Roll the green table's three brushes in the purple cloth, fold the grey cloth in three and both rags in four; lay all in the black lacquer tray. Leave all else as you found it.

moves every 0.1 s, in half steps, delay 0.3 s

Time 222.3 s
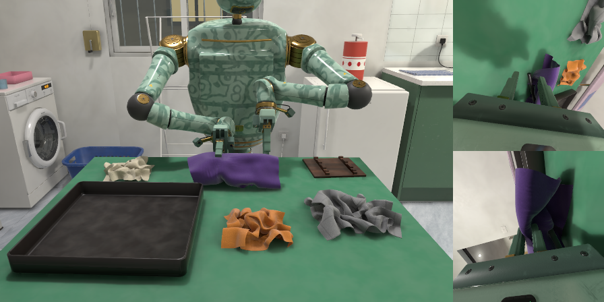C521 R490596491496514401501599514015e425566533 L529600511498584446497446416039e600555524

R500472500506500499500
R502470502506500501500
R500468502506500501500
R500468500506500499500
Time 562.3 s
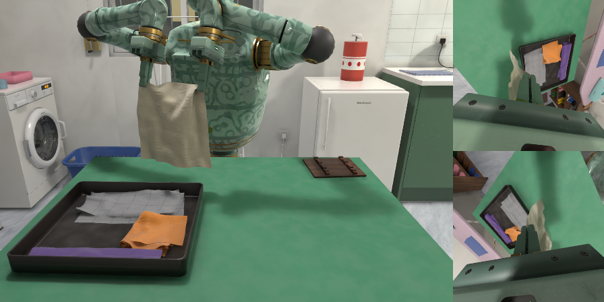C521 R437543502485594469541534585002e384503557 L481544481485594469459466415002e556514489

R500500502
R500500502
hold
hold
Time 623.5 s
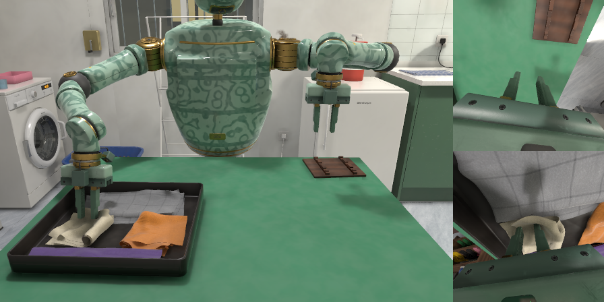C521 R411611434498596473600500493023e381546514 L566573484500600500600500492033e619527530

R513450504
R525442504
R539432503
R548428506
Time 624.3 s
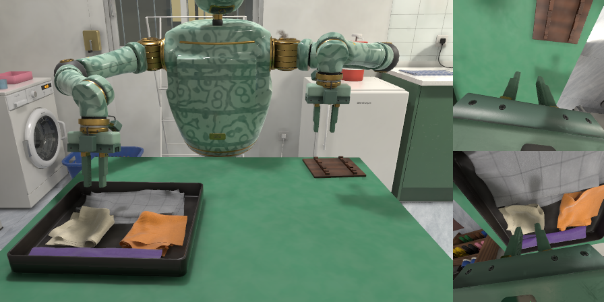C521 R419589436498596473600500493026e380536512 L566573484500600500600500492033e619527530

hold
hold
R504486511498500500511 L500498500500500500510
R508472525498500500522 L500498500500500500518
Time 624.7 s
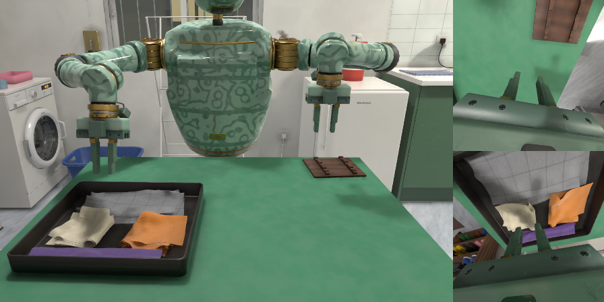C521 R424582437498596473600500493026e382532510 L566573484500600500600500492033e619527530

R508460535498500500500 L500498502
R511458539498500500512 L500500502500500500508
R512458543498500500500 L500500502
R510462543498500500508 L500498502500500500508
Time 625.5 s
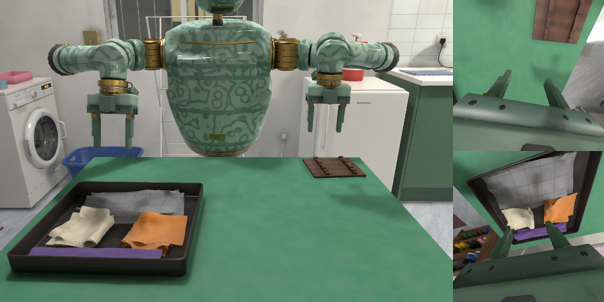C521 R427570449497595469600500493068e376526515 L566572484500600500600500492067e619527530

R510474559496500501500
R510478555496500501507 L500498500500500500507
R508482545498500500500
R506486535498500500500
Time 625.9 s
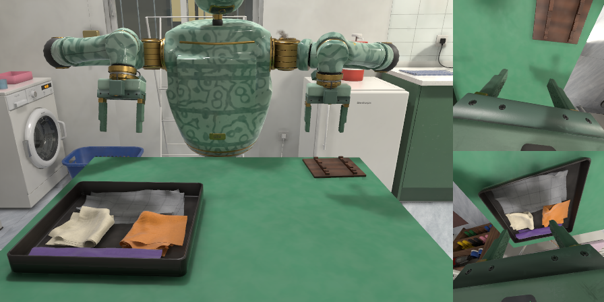C521 R430563462497594465600500493083e371521519 L566573484500600500600500492082e619527530

R503492520
L500500502
hold
hold
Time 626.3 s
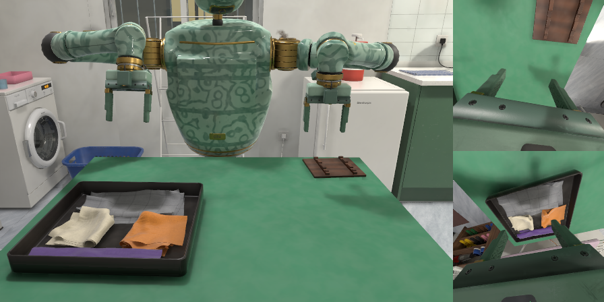C521 R431560471497593462600501493090e369518523 L566572484500600500600500492089e619527530

hold
hold
hold
hold
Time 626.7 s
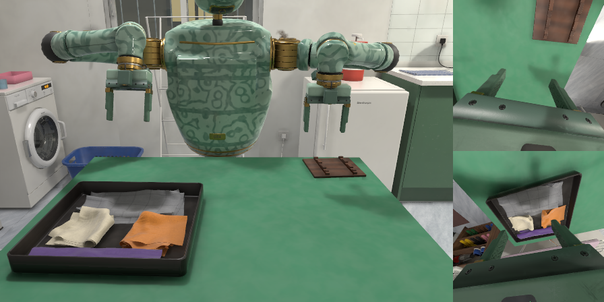C521 R432560471497593463600501493090e369517523 L566573484500600500600500492089e619527530

hold
hold
hold
hold
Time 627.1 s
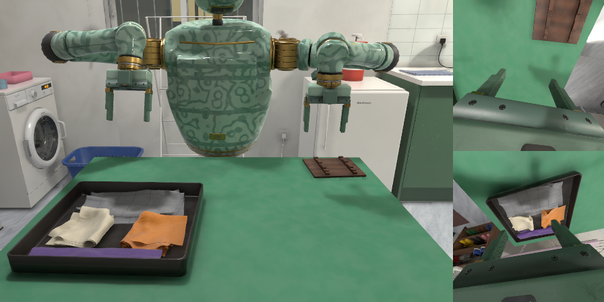C521 R432560471497593463600501493090e369517523 L566573484500600500600500492089e619527530

hold
hold
hold
hold
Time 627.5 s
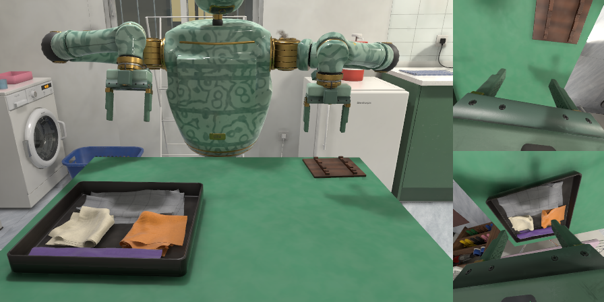C521 R432560471497593463600501493090e369517523 L566573484500600500600500492089e619527530

done
